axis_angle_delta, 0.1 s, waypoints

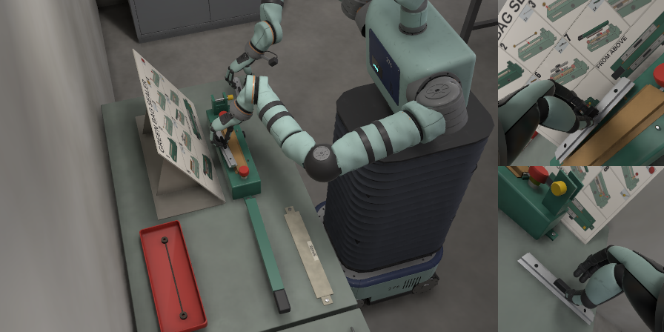R 437 -307 53, 0 0 -100, 100 -8 0, 22, tips 13 22 104, 18 56 105, 3 57 105. L 556 -37 99, 0 0 -100, -100 0 0, 3, tips 13 -33 105, 18 -49 105, 3 -47 104. Base. Camera 744 1012 1245, -16 -63 -76, -96 27 -3

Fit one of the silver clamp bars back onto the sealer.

right position: 0.0 -0.1 -1.2; rotation: 0.12 0.99 -0.12 0.3; gripper: 2.2; thumb: 0.0 0.0 0.0; index: 0.0 0.1 0.0; middle: 0.0 0.0 0.0
left position: -0.1 0.0 -0.2; rotation: -0.39 0.23 -0.89 1.7; gripper: 0.0; thumb: 0.0 -1.7 -0.7; index: -0.1 0.6 -0.2; middle: 0.1 0.9 -0.4
base: 0.0 -0.1 0.0
